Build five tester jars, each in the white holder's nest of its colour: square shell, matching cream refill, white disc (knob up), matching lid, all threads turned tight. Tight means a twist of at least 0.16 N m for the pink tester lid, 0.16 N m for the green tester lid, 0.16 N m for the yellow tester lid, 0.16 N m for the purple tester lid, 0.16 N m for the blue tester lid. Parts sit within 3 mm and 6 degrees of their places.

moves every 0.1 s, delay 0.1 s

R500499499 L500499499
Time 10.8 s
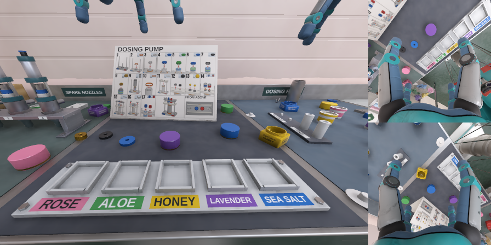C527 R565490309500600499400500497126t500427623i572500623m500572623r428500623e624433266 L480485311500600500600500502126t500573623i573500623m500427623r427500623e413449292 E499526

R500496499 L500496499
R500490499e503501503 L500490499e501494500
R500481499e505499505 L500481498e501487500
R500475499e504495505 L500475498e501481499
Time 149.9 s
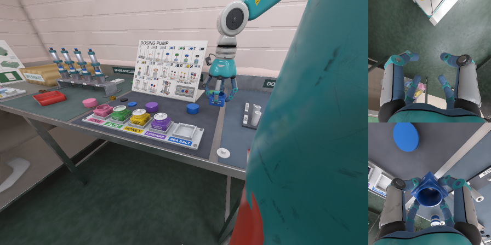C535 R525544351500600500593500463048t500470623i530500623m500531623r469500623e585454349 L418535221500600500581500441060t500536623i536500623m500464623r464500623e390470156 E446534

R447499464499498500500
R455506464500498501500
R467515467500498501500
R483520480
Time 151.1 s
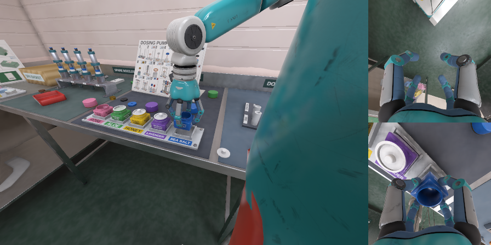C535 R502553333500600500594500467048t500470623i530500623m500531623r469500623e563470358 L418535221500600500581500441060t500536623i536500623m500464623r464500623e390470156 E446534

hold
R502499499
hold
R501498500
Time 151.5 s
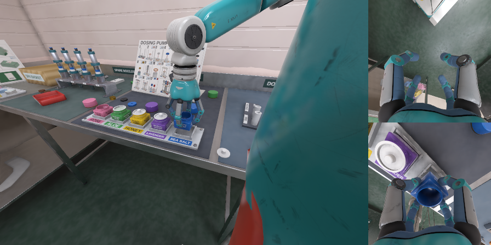C535 R502554333500600500594500467048t500470623i530500623m500531623r469500623e563470358 L418535221500600500581500441060t500536623i536500623m500464623r464500623e391470156 E446534

R500498500
R500499500
R501503500500498499500
R502507500
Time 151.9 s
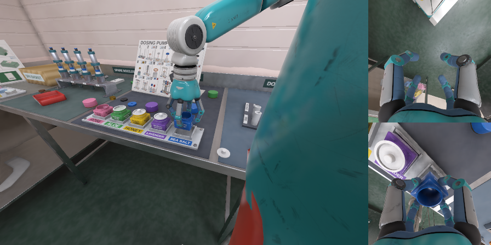C535 R502554333500600500595500467048t500470623i530500623m500531623r469500623e563471358 L418535221500600500581500441060t500536623i536500623m500464623r464500623e391470156 E446534

R502509500500498500500
R501510500i483501494r516501494
R501510500
R501509500
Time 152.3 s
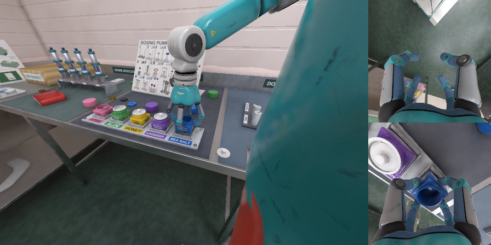C535 R502558333500600499595500470048t500470623i530500623m500531623r469500623e562473358 L418535221500600500581500441060t500536623i536500623m500464623r464500623e390470156 E446534

R501506500i483501494r516501495
R501504499
hold
hold
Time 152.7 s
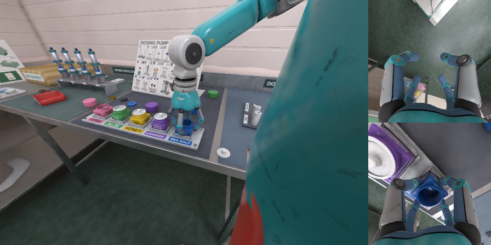C535 R502561333500600500595500470048t500470623i530500623m500531623r469500623e562475359 L418535221500600500581500441060t500536623i536500623m500464623r464500623e390470156 E446534

Rt500510497i487501496m500486496r512501497
R501500500500499500500t500503499i495500499m500495499r504500499
R501500500501498500500t500499500i501500500m500501500r499500500
R501499500t500498500i502500500m500502500r498500500
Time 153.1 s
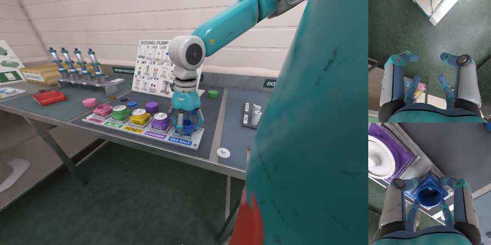C535 R502561333500600500596500471050t500468623i531500623m500532624r468500623e562475359 L418535221500600500581500441060t500536623i536500623m500464623r464500623e390470156 E446534

R500495499500500500500t500497500i503500500m500503500r497500500
R500488500t500496500i504500500m500504500r496500500
R497477504500498500500t500494500i505500500m500506500r495500500
R492468509500492500500t500496500m500504500e499480500 Le500501500
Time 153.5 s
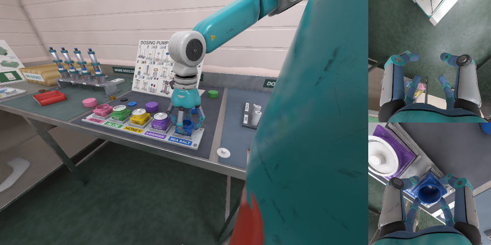C535 R502556334500600500596500472059t500464623i535500623m500536624r464500623e563472358 L418535221500600500581500441060t500536623i536500623m500464623r464500623e390470156 E446534

R480469522500478499500i503500500
R469475535500466499500
R464481541500460500500
R463483543500458500500
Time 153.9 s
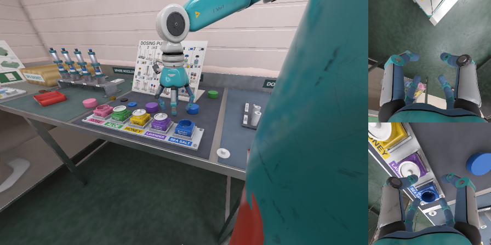C535 R490546347500600500599500515063t500462623i538500623m500538624r462500623e557467359 L418535221500600500581500441060t500536623i536500623m500464623r464500623e391470156 E446534

R463486543500457500500
R462488542500456500500
R462492543501456500500
R464497542501458500500
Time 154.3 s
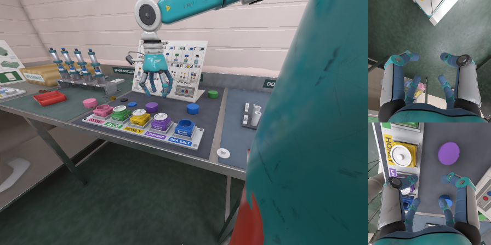C535 R473542366500600500570500571063t500462623i538500623m500538624r462500623e543470359 L418535221500600500581500441060t500536623i536500623m500464623r464500623e391470156 E446534

R473508532500468500500
R484517520500479500500
R494516510501490501500
R499508503
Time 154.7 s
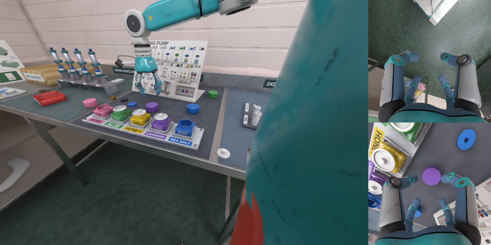C535 R465547375500600499543500590063t500462623i538500623m500538624r462500623e533475358 L418535221500600500581500441060t500536623i536500623m500464623r464500623e391470156 E446534

R501502500
hold
hold
hold
R500508499500510500500
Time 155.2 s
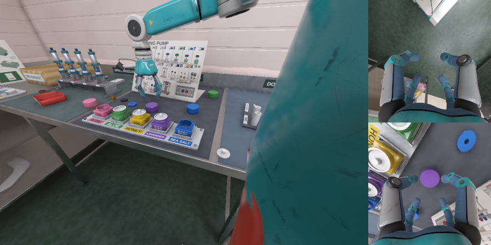C535 R465548376500600500543500590063t500462623i538500623m500538624r462500623e533476358 L418535221500600500581500441060t500536623i536500623m500464623r464500623e391470156 E446534

R500518499500520500500
R500527499500519500500
R500529500500513500500
R500524499500506500500
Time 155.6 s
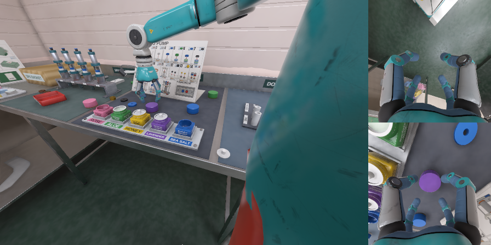C535 R464557375500600500562500579063t500462623i538500623m500538624r462500623e530482357 L418535221500600500581500441060t500536623i536500623m500464623r464500623e391470156 E446534

R501516499
R501508499
hold
hold
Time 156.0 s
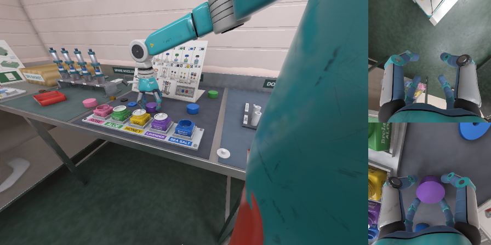C535 R464564375500600500565500576063t500462623i538500623m500538624r462500623e529484356 L418535221500600500581500441060t500536623i536500623m500464623r464500623e391470156 E446534

R500498500
hold
Rt500504500i496500500m500495500r504500500
R500498500t500505500i495500500r505500500
R499498500500499500500t500505500i495500500m500494500
R499498500500498500500t500505500i495500500m500494500r505500500
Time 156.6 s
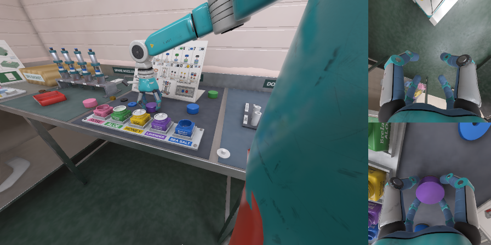C535 R464564376500600500564500577054t500466623i534500623m500534624r466500623e529484356 L418535221500600500581500441060t500536623i536500623m500464623r464500623e391470156 E446534

Rt500505500i495500500m500494500r505500500
R501498500500500500500t500501500i495500500m500499500r505500500
R501496499500502500500t500503499i496500499m500495498r503500499
R501490499t500507497i491500497m500489496r508500497
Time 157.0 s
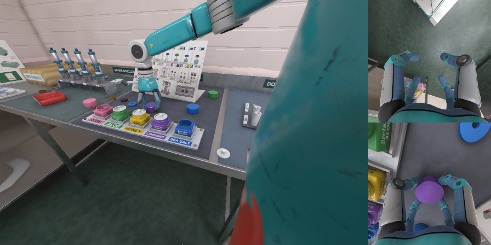C535 R464563376500600500564500577051t500468624i532500624m500532624r468500623e529484356 L418535221500600500581500441060t500536623i536500623m500464623r464500623e391470156 E446534

R501482499500499500500t500511497i486500496m500484495r513500496
R503473496500492500500i486500496r514500496
R505467491500483500500t500510497r513500496e512478505
R508470484500472500500
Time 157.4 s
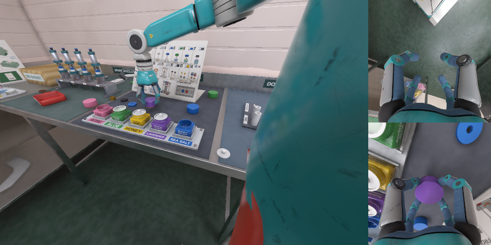C535 R465553374500600500554500584049t500469623i531500623m500531623r469500623e532478357 L418535221500600500581500441060t500536623i536500623m500464623r464500623e391470156 E446534

R511477479500462500500
R512483477500458500500
R512485477500457500500
R511487477500457500500
